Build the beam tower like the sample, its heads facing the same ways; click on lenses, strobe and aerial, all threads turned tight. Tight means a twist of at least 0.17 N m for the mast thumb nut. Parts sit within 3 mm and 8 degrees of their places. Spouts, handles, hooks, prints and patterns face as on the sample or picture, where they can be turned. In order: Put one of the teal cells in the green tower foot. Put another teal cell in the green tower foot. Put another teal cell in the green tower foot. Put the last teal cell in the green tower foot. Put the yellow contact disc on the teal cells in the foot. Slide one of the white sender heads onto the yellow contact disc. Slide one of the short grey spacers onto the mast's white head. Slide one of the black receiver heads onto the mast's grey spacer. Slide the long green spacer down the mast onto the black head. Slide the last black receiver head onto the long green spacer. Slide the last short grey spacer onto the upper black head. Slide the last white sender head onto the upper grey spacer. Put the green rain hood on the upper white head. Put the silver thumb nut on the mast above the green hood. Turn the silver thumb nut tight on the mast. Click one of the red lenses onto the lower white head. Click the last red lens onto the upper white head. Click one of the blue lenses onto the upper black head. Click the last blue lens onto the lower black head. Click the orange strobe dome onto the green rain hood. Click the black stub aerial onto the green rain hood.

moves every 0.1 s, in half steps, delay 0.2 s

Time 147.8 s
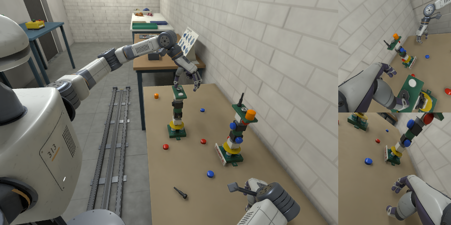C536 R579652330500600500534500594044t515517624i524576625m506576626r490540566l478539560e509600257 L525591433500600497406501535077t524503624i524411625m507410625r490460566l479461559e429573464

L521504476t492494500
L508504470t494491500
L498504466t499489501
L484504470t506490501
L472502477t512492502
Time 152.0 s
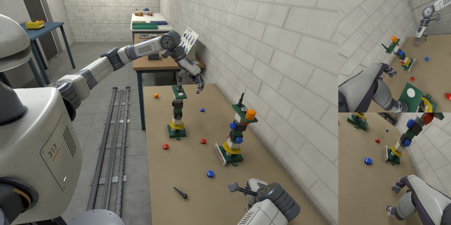C536 R579652330500600500534500594044t515517624i524576625m506576626r490540566l478539560e509600257 L527590427500600498407501536072t508497623i524411625m507410625r490460566l479461559e433572463

L493510529t512509500
L506510529t509513500
L515510522t505516499
L525510511t501515499
L527510497t497512499
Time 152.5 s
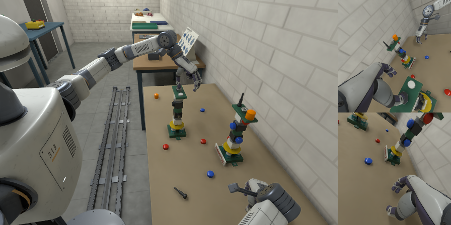C536 R579652330500600500534500594044t515517624i524576625m506576626r490540566l478539560e509600256 L525590432500600498406501535062t521488624i524411625m507410625r490460566l479461559e430573464

L525508485t495507500
L513506477t494501500
L500506470t493495500
L487506472t495492500
L479506478t498492501
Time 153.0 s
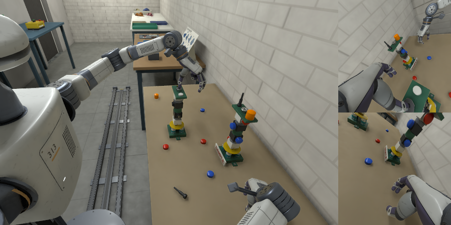C536 R579652330500600500534500594044t515517624i524576625m506576626r490540566l478539560e509600257 L530591430500600498406500535080t519506623i524411625m507410625r490460566l479461559e435572463

L473504492t502492501
L470504503t506493501
L474506514t509496501
L481506524t511501501
L493506529t511506501
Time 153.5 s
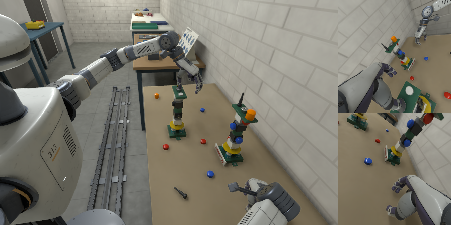C536 R579652330500600500534500594044t515517624i524576625m506576626r490540566l478539560e509600257 L525590427500600498407501535066t507491623i524411625m507410625r490460566l479461559e432573464

L507508528t509511501e497494500
L518508522t505514500
L528510511t500515500
L530510500t495514499
L525510487t493511499
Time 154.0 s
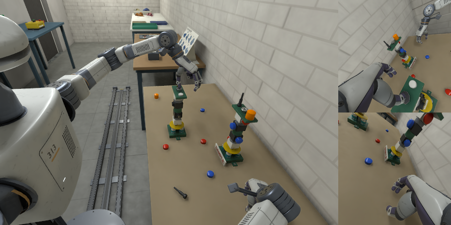C536 R579652330500600500534500594044t515517624i524576625m506576626r490540566l478539560e509600256 L526590432500600498406501535062t524487624i524411625m507410625r490460566l479461559e430572464

L514508478t492505500
L501506472t491499500
L489506471t492494501
L478506477t495492500
L470506489t500492501
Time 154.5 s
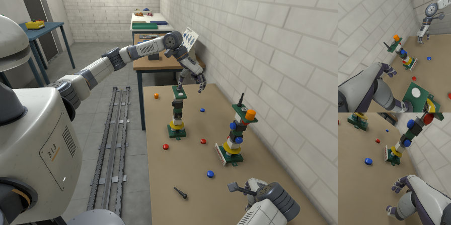C536 R579652330500600500534500594044t515517624i524576625m506576626r490540566l478539560e509600257 L530591429500600498406500535079t517505623i524411625m507410625r490460566l479461559e435572463

L466506505t505493501
L471506517t509496501
L480508528t511502501
L493508532t511507501
L507508531t509511501
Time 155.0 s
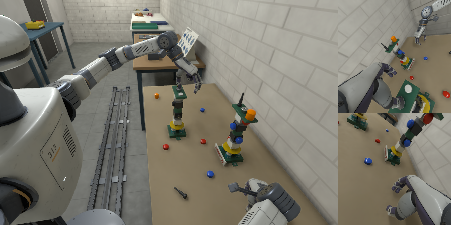C536 R579652330500600500534500594044t515517624i524576625m506576626r490540566l478539560e509600256 L524590428500600498407501536061t507487623i524411625m507410625r490460566l479461559e430572464

L521508524t505514500
L532510512t500515500
L532510497t496512500
L526508483t493506500
L513508474t492501500
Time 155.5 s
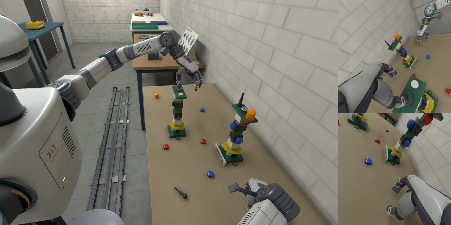C536 R578652330500600500534500594044t515517624i524576625m506576626r490540566l478539560e509600256 L527590433500600497406501535070t524495624i524411625m507410625r490460566l479461559e432573464

L500506467t493497500
L487506470t497495500
L476506476t501494500
L468506490t504494501e467498510
L465504503t508495501
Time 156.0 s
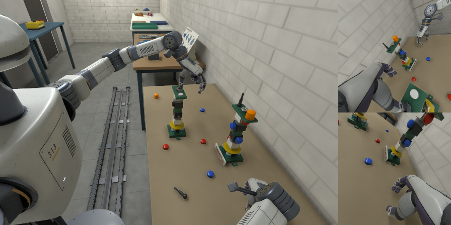C536 R579652330500600500534500594044t515517624i524576625m506576626r490540566l478539560e509600257 L529591427500600498406501535076t510502623i524411625m507410625r490460566l479461559e435572463

L467504516t511499501
L472506528t513504501
L479500529t514511501
L483490519t511517501
L488486508t509519500
